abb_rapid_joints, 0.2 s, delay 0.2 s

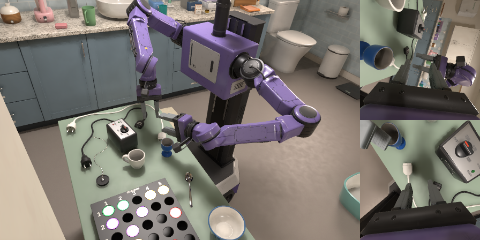R joints 124 5 61 88 110 70 -13, 473 80 94, 4 18 -98, 87 -49 -5, 40. L joints 49 80 125 111 137 58 -4, 484 194 131, 20 -94 -28, 7 -27 96, 49. Torso joints 630. Base. Camera 925 791 742, -51 -59 -62, -79 61 6
T_ROB_R: MoveAbsJ [123.9,4.9,61.1,88.0,109.7,70.0,-13.2], vmax, fine, tool0;
T_ROB_R: g_MoveTo 40.5;
T_ROB_L: MoveAbsJ [49.4,80.1,124.8,111.3,137.2,58.0,-4.1], vmax, fine, tool0;
T_ROB_L: g_MoveTo 48.9;
Set_torso [629.5];
Set_base [0.0,0.0,0.0];

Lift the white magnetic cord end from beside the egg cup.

T_ROB_R: MoveAbsJ [125.7,-8.0,59.3,82.1,112.1,77.8,-4.6], vmax, fine, tool0;
T_ROB_R: g_MoveTo 34.5;
T_ROB_L: MoveAbsJ [44.0,78.1,126.6,100.6,152.3,74.3,-28.3], vmax, fine, tool0;
Set_torso [628.3];
